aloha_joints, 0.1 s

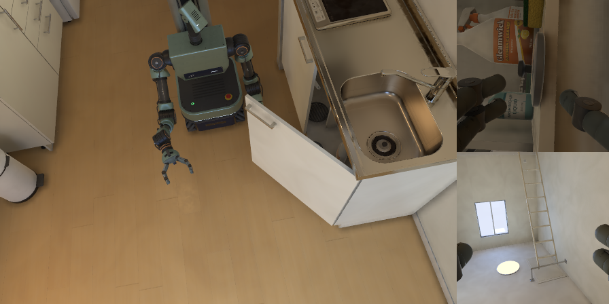R joints 43 4 90 28 -47 -108, 785 -191 479, 95 30 -1, -30 95 -1, 105, tips 0 -62 146, 12 61 146, -12 61 147. L joints 8 7 53 -101 -60 125, 520 511 11, 49 87 1, 1 0 -100, 46, tips 0 32 145, 12 -31 147, -12 -31 147. Torso joints 63. Camera 1495 103 2041, -45 -2 -89, 16 98 -11
[0.139, 0.130, 0.920, -1.755, -1.052, 2.183, 0.36, 0.000, 0.032, 0.145, 0.012, -0.031, 0.147, -0.012, -0.031, 0.147, 0.753, 0.066, 1.579, 0.486, -0.814, -1.879, 0.84, 0.000, -0.062, 0.146, 0.012, 0.061, 0.146, -0.012, 0.061, 0.147, 0.063]

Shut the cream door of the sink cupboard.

[0.121, 0.117, 1.010, -1.678, -1.088, 2.149, 0.36, 0.000, 0.031, 0.146, 0.012, -0.031, 0.147, -0.012, -0.031, 0.147, 0.753, 0.066, 1.578, 0.486, -0.814, -1.879, 0.84, 0.000, -0.062, 0.146, 0.012, 0.061, 0.147, -0.012, 0.061, 0.147, 0.063]
